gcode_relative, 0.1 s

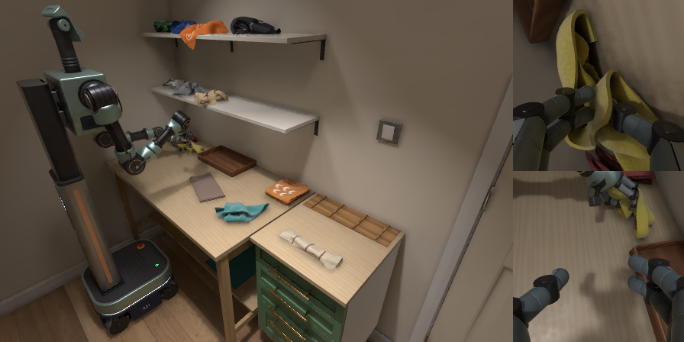R 467 -81 201, 25 62 -74, 97 -16 18, 59, tips 0 -39 146, 12 37 147, -12 37 147. L 628 144 42, 76 -21 -62, -51 41 -76, 4, tips 0 10 143, 12 -11 145, -12 -11 145. Base. Camera -255 -1495 816, 60 65 -48, 72 -69 -3

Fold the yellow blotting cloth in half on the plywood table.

T1 G91 G1 X0.0 Y0.0 Z0.0 A0.0 B0.0 C0.0 S59.3
T2 G91 G1 X0.0 Y0.0 Z0.0 A0.0 B0.0 C0.0 S0.0
